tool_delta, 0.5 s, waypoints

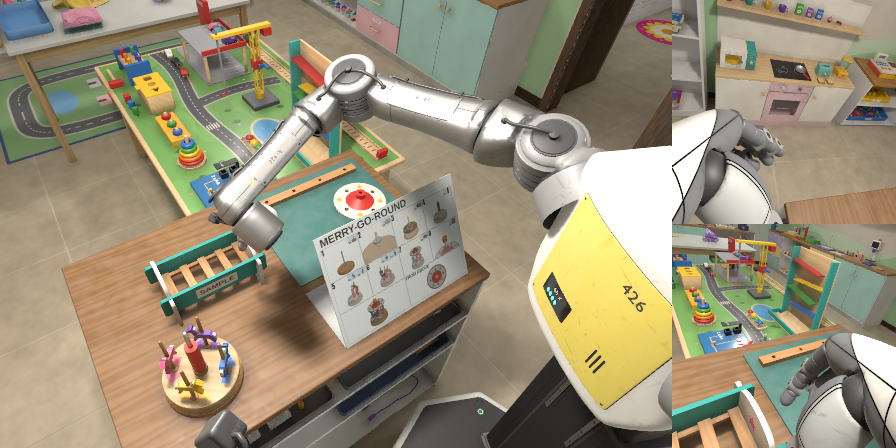R -190 802 696, -38 92 13, 26 -3 97, 29, tips 14 20 134, 17 82 136, 6 47 80, -11 44 71. L -136 450 106, -24 67 70, 78 -30 55, 104, tips 9 10 133, 25 -112 135, 7 -113 135, -11 -113 131. Base. Camera 1009, 2 73 68, 100 -3 0

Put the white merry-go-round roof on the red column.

R441691499495501518501t501500500i500500500m500500500r500500500 L500500501 B500500500
